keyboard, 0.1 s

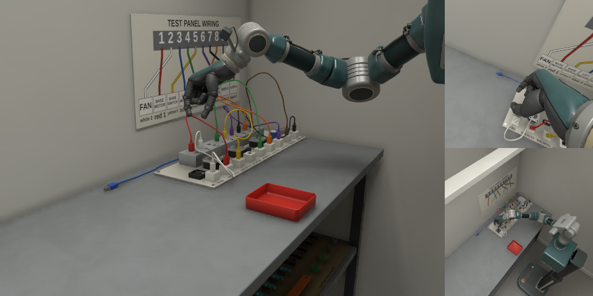R -60 207 1029, -19 92 -33, -87 0 50, 15, tips 15 26 125, 15 68 126, 6 43 74, -10 40 66, -21 39 60. Base. Camera 399, 0 28 96, 100 -1 0

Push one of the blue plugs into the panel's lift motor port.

> d1 x1 B 4 12 0.0
